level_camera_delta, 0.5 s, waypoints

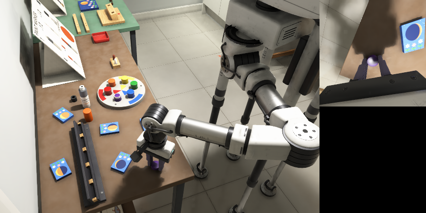R -10 752 497, 0 100 0, -89 0 46, 30. Base. Camera 1534, 0 70 72, 100 -1 0

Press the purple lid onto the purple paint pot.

R469435560500500500489 B500500500
